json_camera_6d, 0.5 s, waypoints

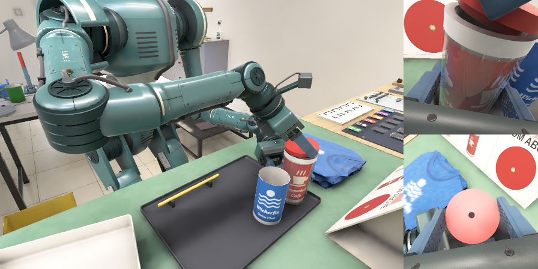R 233 18 537, 71 59 39, 8 47 -88, 72. L 236 111 583, 27 68 -68, -96 13 -25, 72. Base. Camera 435, 0 -88 -47
{"right": {"position": [0.233, 0.018, 0.537], "rotation": [0.703, -0.652, -0.285, 0.085, 0.475, -0.876], "gripper": 0.072}, "left": {"position": [0.236, 0.111, 0.583], "rotation": [0.081, -0.724, -0.685, -0.958, 0.133, -0.253], "gripper": 0.072}, "base": [0.000, 0.000, 0.000]}

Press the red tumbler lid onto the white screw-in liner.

{"right": {"position": [0.236, 0.024, 0.541], "rotation": [0.805, -0.550, -0.223, 0.085, 0.479, -0.874], "gripper": 0.062}, "left": {"position": [0.236, 0.111, 0.584], "rotation": [0.083, -0.724, -0.685, -0.959, 0.129, -0.252], "gripper": 0.068}, "base": [0.000, 0.000, 0.000]}
